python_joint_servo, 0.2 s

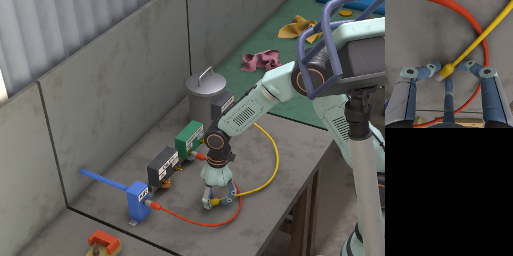R joints -13 14 113 0 36 -135, 430 114 24, 5 6 -100, -85 53 -1, 41, tips 0 -27 147, 25 15 147, -25 15 147. Torso joints 86. Base. Camera -289 1318 1347, 44 -67 -60, -86 -51 -5
arm.servo_j([-0.231, 0.252, 1.970, -0.001, 0.636, -2.361])
arm.gripper.move(0.041)
arm.move_thumb(0.000, -0.027, 0.147)
arm.move_index(0.025, 0.015, 0.147)
arm.move_middle(-0.025, 0.015, 0.147)
torso.move(0.086)
base.move(0.000, 0.000, 0.000)

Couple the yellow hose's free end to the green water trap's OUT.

arm.servo_j([-0.230, 0.256, 1.973, -0.001, 0.625, -2.360])
arm.gripper.move(0.032)
arm.move_thumb(0.000, -0.022, 0.147)
arm.move_index(0.022, 0.013, 0.147)
arm.move_middle(-0.022, 0.012, 0.147)
